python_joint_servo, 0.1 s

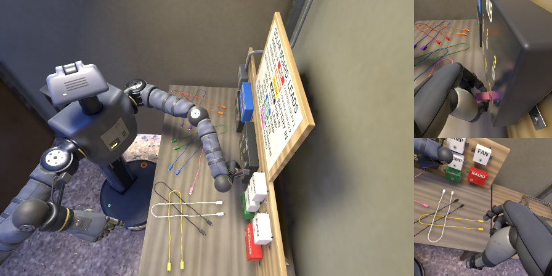R joints 79 79 -31 122 -74 92 -142, 386 -287 360, -6 25 -97, 97 26 0, 56, tips 15 -2 125, 15 94 126, 6 44 75, -10 40 67, -21 39 60. L joints 95 6 -118 52 -103 108 5, 662 220 117, 45 39 -81, 66 -75 0, 3, tips 10 -37 122, 16 -65 126, 6 -45 63, -10 -43 55, -22 -42 51. Torso joints 633. Base. Camera 723 -299 1116, -25 50 -83, 86 51 5
right.servo_j([1.373, 1.373, -0.544, 2.122, -1.289, 1.610, -2.483])
right.gripper.move(0.056)
right.move_thumb(0.015, -0.002, 0.125)
right.move_index(0.015, 0.094, 0.126)
right.move_middle(0.006, 0.044, 0.075)
right.move_ring(-0.010, 0.040, 0.067)
right.move_little(-0.021, 0.039, 0.060)
left.servo_j([1.661, 0.103, -2.061, 0.911, -1.801, 1.885, 0.088])
left.gripper.move(0.003)
left.move_thumb(0.010, -0.037, 0.122)
left.move_index(0.016, -0.065, 0.126)
left.move_middle(0.006, -0.045, 0.063)
left.move_ring(-0.010, -0.043, 0.055)
left.move_little(-0.022, -0.042, 0.051)
torso.move(0.633)
base.move(0.000, 0.000, 0.000)

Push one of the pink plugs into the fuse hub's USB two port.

right.servo_j([1.372, 1.375, -0.543, 2.122, -1.288, 1.609, -2.484])
right.gripper.move(0.042)
right.move_thumb(0.015, 0.008, 0.125)
right.move_index(0.015, 0.083, 0.126)
right.move_middle(0.006, 0.043, 0.075)
right.move_ring(-0.010, 0.040, 0.066)
left.servo_j([1.658, 0.097, -2.061, 0.899, -1.800, 1.884, 0.085])
left.gripper.move(0.007)
left.move_thumb(0.011, -0.034, 0.122)
left.move_index(0.017, -0.068, 0.126)
left.move_little(-0.021, -0.041, 0.051)
